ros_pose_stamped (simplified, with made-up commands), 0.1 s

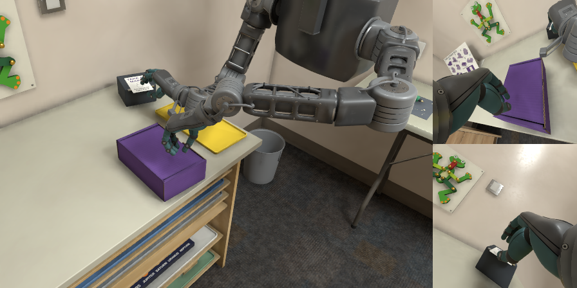R 494 -333 937, 13 -79 -60, 2 -60 80, 28, tips 15 26 124, 21 69 125, 4 69 125, -13 69 122. L 619 11 957, 3 -5 -100, -58 81 -6, 8, tips 15 -35 125, 21 -58 125, 4 -58 125, -12 -59 122. Base. Camera 1106 613 1577, -57 -55 -61, -73 67 8
right_pose: {position: {x: 0.4939, y: -0.3332, z: 0.9370}, orientation: {x: 0.892, y: 0.040, z: 0.053, w: 0.447}}
right_gripper: {position: 0.0283}
right_thumb: {thumb_x: 0.0145, thumb_y: 0.0255, thumb_z: 0.1244}
right_index: {index_x: 0.0210, index_y: 0.0687, index_z: 0.1252}
right_middle: {middle_x: 0.0041, middle_y: 0.0689, middle_z: 0.1249}
right_ring: {ring_x: -0.0127, ring_y: 0.0693, ring_z: 0.1217}
left_pose: {position: {x: 0.6194, y: 0.0106, z: 0.9569}, orientation: {x: -0.307, y: 0.951, z: -0.030, w: 0.008}}
left_gripper: {position: 0.0078}
left_thumb: {thumb_x: 0.0146, thumb_y: -0.0353, thumb_z: 0.1245}
left_index: {index_x: 0.0210, index_y: -0.0582, index_z: 0.1254}
left_middle: {middle_x: 0.0039, middle_y: -0.0579, middle_z: 0.1250}
left_ring: {ring_x: -0.0125, ring_y: -0.0591, ring_z: 0.1218}
base: {forward: 0.0000, left: 0.0000, turn_left: 0.000}

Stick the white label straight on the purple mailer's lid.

right_pose: {position: {x: 0.4759, y: -0.3504, z: 0.9373}, orientation: {x: 0.886, y: -0.068, z: 0.016, w: 0.458}}
right_index: {index_x: 0.0210, index_y: 0.0688, index_z: 0.1251}
right_ring: {ring_x: -0.0127, ring_y: 0.0694, ring_z: 0.1220}
left_pose: {position: {x: 0.6194, y: 0.0105, z: 0.9570}, orientation: {x: -0.307, y: 0.951, z: -0.030, w: 0.008}}
left_thumb: {thumb_x: 0.0146, thumb_y: -0.0350, thumb_z: 0.1246}
left_index: {index_x: 0.0209, index_y: -0.0584, index_z: 0.1254}
left_middle: {middle_x: 0.0039, middle_y: -0.0581, middle_z: 0.1251}
base: {forward: 0.0000, left: -0.0001, turn_left: 0.000}
